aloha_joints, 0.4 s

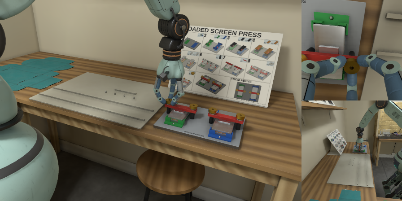R joints 27 38 100 6 35 -97, 445 -237 65, 1 0 -100, 41 91 0, 21, tips 0 -19 146, 16 9 146, -16 10 146. Torso joints 289. Base. Camera -289 -496 424, 83 37 -42, 42 -91 3
[0.472, 0.671, 1.746, 0.098, 0.613, -1.701, 0.15, 0.000, -0.019, 0.146, 0.016, 0.009, 0.146, -0.016, 0.010, 0.146, 0.289, 0.000, 0.000, 0.000]

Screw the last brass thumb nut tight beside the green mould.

[0.473, 0.668, 1.747, 0.102, 0.613, -0.848, 0.04, 0.000, -0.010, 0.142, 0.002, 0.002, 0.139, -0.004, 0.002, 0.139, 0.289, 0.000, 0.000, 0.000]
